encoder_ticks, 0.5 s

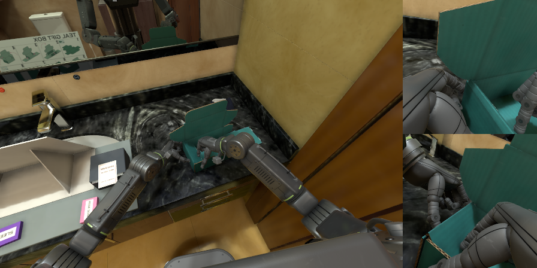R joints 14 28 -31 104 45 -52 8, 488 -69 53, -1 38 -93, 88 45 17, 33, tips 36 -8 102, 15 40 104, 5 36 63, -9 34 56, -19 32 50. L joints 16 19 -40 93 29 -35 61, 520 -16 44, 6 -78 -63, -99 -10 3, 53, tips 15 7 103, 13 -79 106, 5 -37 62, -8 -34 56, -18 -33 50. Torso joints 794. Base. Head -10 51. Camera 127 -14 638, 62 -11 -78, -17 -98 0
2204,2361,1700,3228,2557,1462,2139,33,36,-8,102,15,40,104,5,36,63,-9,34,56,-19,32,50,2233,2261,1597,3107,2374,1649,2741,53,15,7,103,13,-79,106,5,-37,62,-8,-34,56,-18,-33,50,794,0,0,2048,1934,2629

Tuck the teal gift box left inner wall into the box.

2204,2359,1699,3225,2556,1464,2138,25,21,0,104,15,40,105,5,36,63,-9,34,56,-18,32,50,2231,2258,1600,3106,2368,1647,2745,52,17,7,103,13,-78,106,5,-37,62,-8,-33,56,-18,-33,50,794,0,0,2048,1934,2629
